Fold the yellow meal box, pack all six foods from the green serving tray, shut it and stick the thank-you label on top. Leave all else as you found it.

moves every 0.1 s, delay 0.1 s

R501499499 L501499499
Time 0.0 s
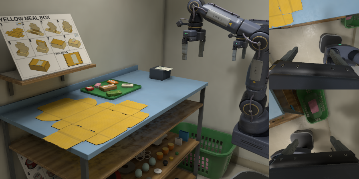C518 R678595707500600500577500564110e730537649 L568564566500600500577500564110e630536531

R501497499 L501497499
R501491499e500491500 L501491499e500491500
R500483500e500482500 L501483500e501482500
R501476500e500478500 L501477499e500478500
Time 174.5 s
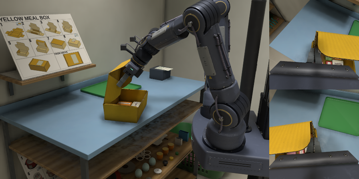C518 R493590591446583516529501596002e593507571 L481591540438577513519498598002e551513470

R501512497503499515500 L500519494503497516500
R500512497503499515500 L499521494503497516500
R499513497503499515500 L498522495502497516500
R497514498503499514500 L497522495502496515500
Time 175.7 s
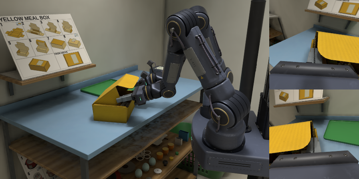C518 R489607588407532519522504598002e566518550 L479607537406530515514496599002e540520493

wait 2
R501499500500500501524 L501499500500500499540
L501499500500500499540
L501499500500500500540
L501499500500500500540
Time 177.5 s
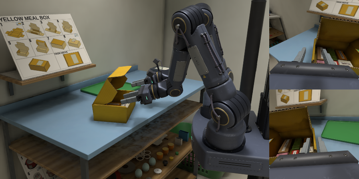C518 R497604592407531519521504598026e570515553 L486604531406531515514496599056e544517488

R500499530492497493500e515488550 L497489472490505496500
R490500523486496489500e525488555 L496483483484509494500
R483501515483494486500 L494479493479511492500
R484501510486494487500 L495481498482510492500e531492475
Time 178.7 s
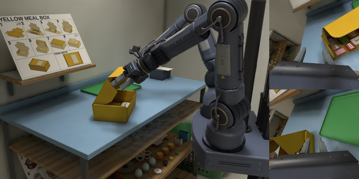C518 R480606609430567475514547587026e573514592 L479585520425564515554546571056e567509458

R465511501484491487500 L493480510480518494500
R462512500484490488500 L493479514480520494500
R462512497485489489500 L492479517480522494500
R464513491485490490500 L491478518479524494500
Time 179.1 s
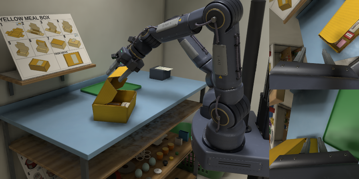C518 R463611610450570449513564576026e549530595 L476576526435575514574557537056e564510460

R471515482487492493500 L492479517480522495500
R481517469490495497500 L495483515484518496500
R489515466493498500500 L498487518488514497500
R495507479496499501500 L501492527491510498500
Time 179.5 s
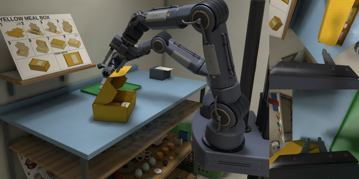C518 R452619600463564432512575565026e535550600 L472568534446583511584555497056e556511467

L504496538493507499500e487505533
L508500547
L510503548
L510504548
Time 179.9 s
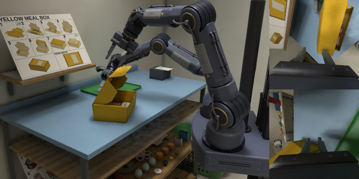C518 R451620597463562431511577563026e533552599 L475567552448585509584552485056e551513480

L509504540
L506502522
hold
hold
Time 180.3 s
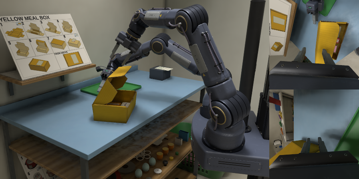C518 R451620598463562431511577563026e533552598 L478568566448585508584553485056e548516493

hold
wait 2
L500499498
R500499499
hold
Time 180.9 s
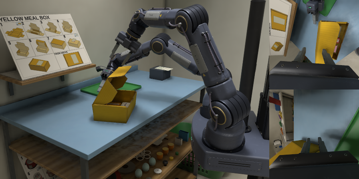C518 R451620597463562431511577563026e533552599 L477568565448585509584553485056e548516493

hold
R506502493 L506509498500501500500
R511505487 L511518498
R510504487501501500500 L513520497500501501500
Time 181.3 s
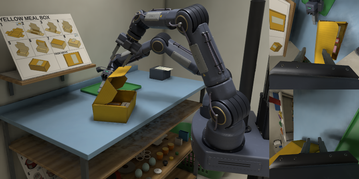C518 R453621596463562431511577563026e533551598 L479571565448585509584553484056e549516492

R507502491 L512517497501500502500
L511518497501500502500
L511518498500500502500
R501500499 L509518498500500503500
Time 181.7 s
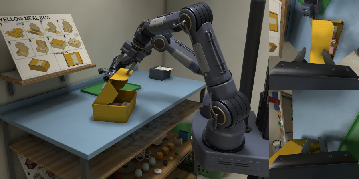C518 R455622593462562432512576563026e535547595 L483580564446583510582555485056e551514490

L507519498501500503500
L504520499501500503500
L501519499500500504500
L496519500500500505500
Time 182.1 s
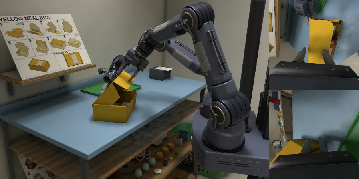C518 R455622593462562432512576563026e535547595 L486588564442581511579559485056e553514491

L494518500501500505500
L496519500
L500520499500500501500
L502521498500500502500
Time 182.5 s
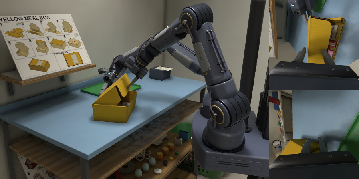C518 R455622593462562432512576563026e535548595 L484597564438577511576563486056e553515495

L502521498500500503500
L503519499501500507500
L503517499502500510500
L502511499501500507500
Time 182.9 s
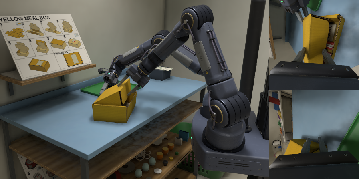C518 R455622593462562432512576563026e535548595 L485605564432572512571569486057e554516500

hold
L500501499
hold
R501499499500500500510 L500500499500500498500
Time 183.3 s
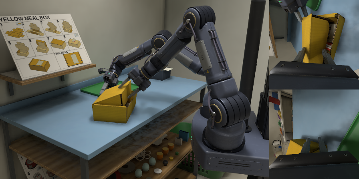C518 R455622593462563432512576563026e535548595 L486607564429569513568572487057e557516504

L501501498498499491500
L503501498497498482500
L504503498496499477500
L505503498496500475500
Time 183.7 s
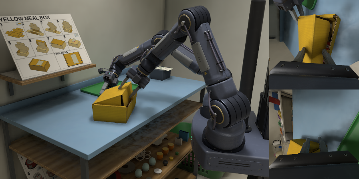C518 R455622593462563432512576563035e535548595 L487608564442581509580559486057e552517500

L506504498496500474500
R500498501 L506505498496500474500
R496492509502500501500 L505506498496501476500
R493485518504501502500 L505506499497501478500
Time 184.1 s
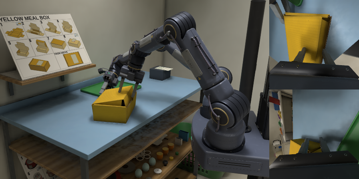C518 R454622594462563432512576563036e535548596 L489609563476597503596524483056e539523497

R499476525509503503500 L504507499498500482500
R508470529513506504500 L503508499498500487500
R514466531516506506500 L502508499498500491500
R518470532516505506500 L502508499499500494500
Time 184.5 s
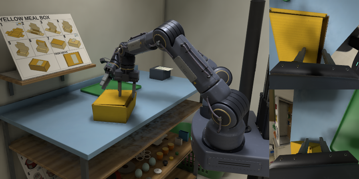C518 R455611605455570445512566574036e539542595 L489613563499600500598501483056e530530499

R527479534516501507500 L502506499
R538488536517496507500 L502502499
R546493538517493507500 L502491499
R550496540517491508500 L500480497500500501500
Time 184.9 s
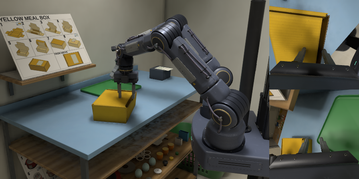C518 R469603621447576463505547588036e551528593 L490614563502600499598497483056e528532500

R551496539517490508500 L493473488502500502500
R553496540518490508500 L486474477504500501500
R551496539518491508500 L479481468506500500500
R551496539518491508500e536489515 L475486462506500499500
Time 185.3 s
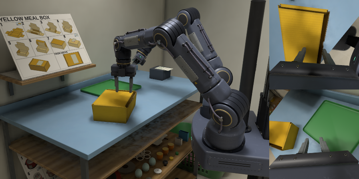C518 R492602639442577475487521597036e566520598 L485603557501600503599500483056e529529494

R551496539518490508500 L473488461506500499500
R551496539518490508500 L473489461506500499500
R550496539517491508500 L474489461506500499500
R551496540518491508500 L475489462506500499500
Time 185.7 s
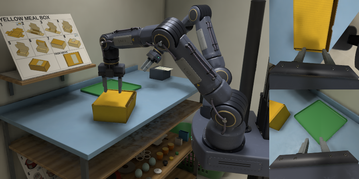C518 R514600657435575487472492596036e582516604 L473598540503599512599500483056e528527480

R551495539518490508500 L485493476
R550495538517490508500
R551495540517491508500
R551495540518491508500
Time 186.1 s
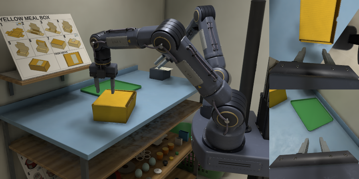C518 R537599675427568496462464585036e589517610 L467596532503599517598500483056e526528473

R551495539518491508500
R551495539518491509500
R550495538518491509500
R552495539518490508500
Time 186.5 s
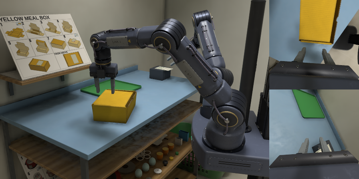C518 R559597692419559503457438566036e589524622 L467596532503599516599500483056e526528474

R552494539518490508500
R548496538518491509500
R534506535517492509500
R515518531514493507500
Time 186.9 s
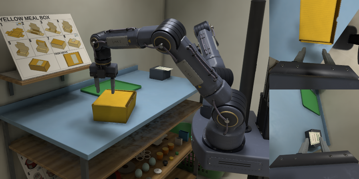C518 R581595710412547505458418540036e597540639 L467596532503599516599500483056e526528474

R489527519508496504500
R472530507503499502500
R476518500
hold
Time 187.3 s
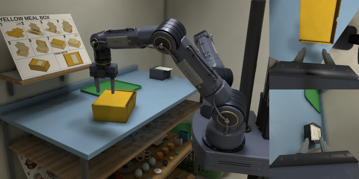C518 R575607717409542504461413529036e599553648 L467596532503599516599500483056e526528474

hold
L501499499
R499500499 L500499499500500500460
R493502494 L500499499500500500460
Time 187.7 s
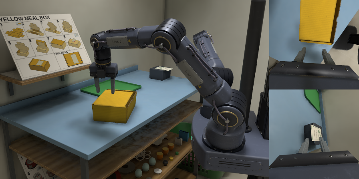C518 R575607717409542504461413529036e598553648 L467596532503599516599500483056e526528474

R486505490 L501499499501500500460
R481507492501499500500 L501500498
R479508497 L501500498500500500460
R478509500 L501499499500500500471
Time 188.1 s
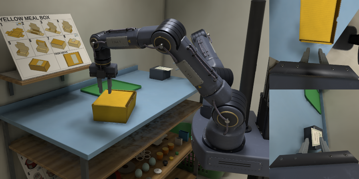C518 R568610714409542504461412528036e595551647 L467596531503598517599500483022e526528473

R480509500
R488505499
hold
hold
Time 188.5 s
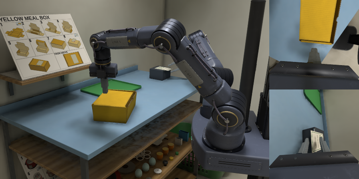C518 R560614715409542504461412528036e591553647 L467596532503599517599500483000e526528473

hold
hold
hold
hold
R501499499500500500495
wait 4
R501498499500500500495
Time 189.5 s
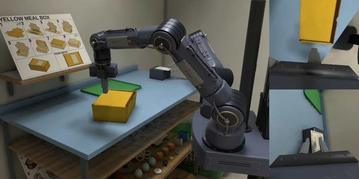C518 R561614715409542504461412528031e591553647 L467596532503599517599500483000e526528473

hold
R501499499500500500495
R500499499
R500499499500500500495
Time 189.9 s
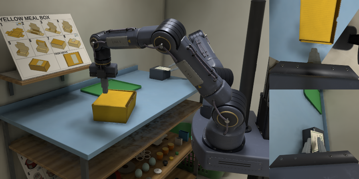C518 R561613715409542504461413528021e591553647 L467596532503599517599500483000e526528473

hold
R501498499500500500495
hold
R501499498500500501497
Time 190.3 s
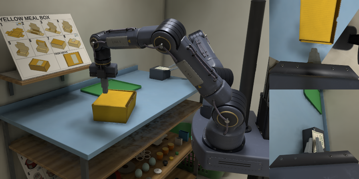C518 R561613715409542504460413529011e591553647 L467596532503599517599500483000e526528473

hold
R501499499500500500497
hold
hold
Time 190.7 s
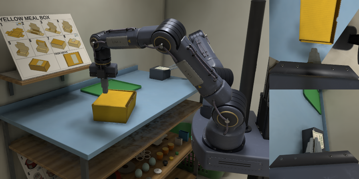C518 R561612715409541504462412528002e591552647 L467596531503598517599500483000e526528473

R502503498
R503496497
R505487496499500498500
R508478494
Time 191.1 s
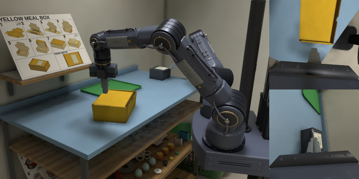C518 R560611715409540504462412528000e591552646 L467596532503599517599499483000e526528473

R507473494
R505472495
R505469495
R506466495
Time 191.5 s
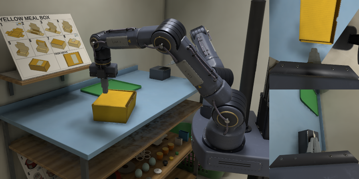C518 R563601713409542504461412528000e592545643 L467596532503599517599500483000e526528473

R506468495
R504481496
R501494498
hold
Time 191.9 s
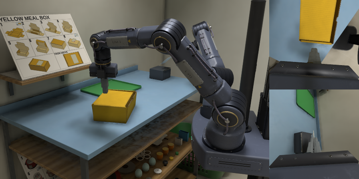C518 R565589711409542504461413528000e594540639 L467596531503599517599500483000e526528473

hold
R487498476500498500500
R472497454500496500500
R467496446500495500500
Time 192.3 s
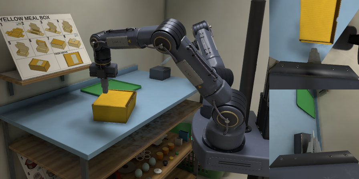C518 R563589707409542503460413528000e593537636 L467596532503599517599500483000e526528473

R467498445500494500500
R469499447500494500500
R468498447500494500500
R467497446500494499500
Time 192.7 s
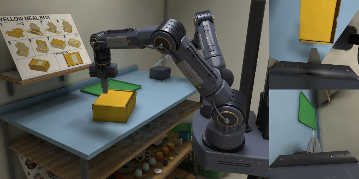C518 R548589684409541496459412525000e592523621 L467596532503599517599499483000e526528473

R467497446500494499500
R469498447500494500500
R469498447500494500500
R468498446500495500500
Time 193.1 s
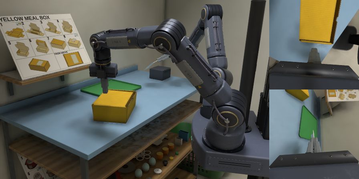C518 R533588661410542488457412521000e599514608 L467596531503599517599499483000e526528473

R469498448500495500500
R468497447500494500500
R467497446500494500500
R468498447500495500500
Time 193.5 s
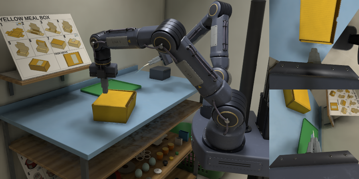C518 R518587638411542481455412517000e607512602 L467596531503599517599500483000e526528473

R469498448500495500500
R468498447500495500500
R468498446500495500500
R469497448500495500500
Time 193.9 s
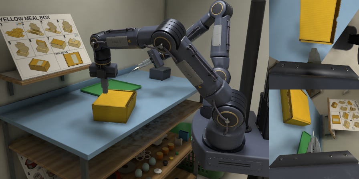C518 R503587614413542474453413514000e607512602 L467596531503599517599500483000e526528473

R469498447500494500500
R469498447500495501500
R471500449500495501500
R476503449500496500500
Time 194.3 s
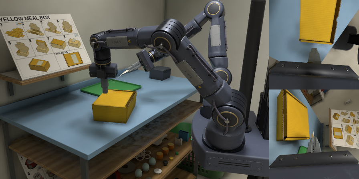C518 R489587591416542467453413510000e598512602 L467596531503599517599500483000e526528473

R481505452500498500500
R487508456500499501500
R491510460
R496506478
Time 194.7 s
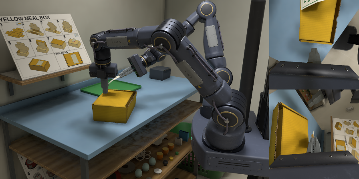C518 R479589570417542463452413508000e586513600 L467596531503599517599500483000e526528473

R500501494500500500500
R501499500
hold
hold
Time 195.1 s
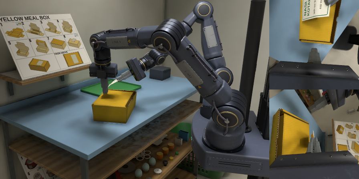C518 R478591564417542463452413508000e583513598 L467596531503598517599500483000e526528473

hold
R502509500
R503518499
R504521499e483503491
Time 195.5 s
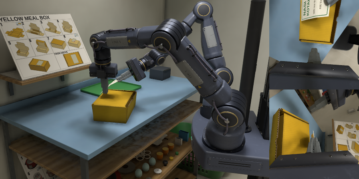C518 R478593564417542463452412508000e582513598 L467596531503598517599500483000e526528473

R506519499
R508517498
R509516499 L502500504499500501500
R509514499 L506504521497500502500
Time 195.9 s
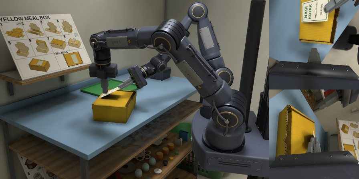C518 R480602564417542463452412508000e575514595 L467596531503598517599500483000e526528473

R510515499 L510507540494500502500
R510513499 L511509548493500502500
R510512498 L511510550493500503500
R507507498 L511510545493499503500
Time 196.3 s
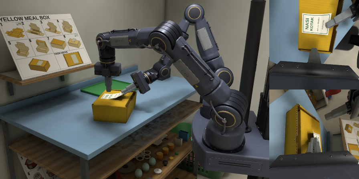C518 R484608563417542463452412508000e571516594 L470599546501600509598501483000e525530486

L511513542494499503500
L507518527496500502500
L504523515
L502525505
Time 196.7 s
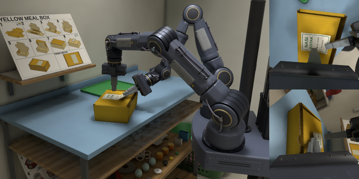C518 R486610563417542463452412508000e570516593 L474605563497600500599503483000e525537502

L501522500
L501513498
hold
hold
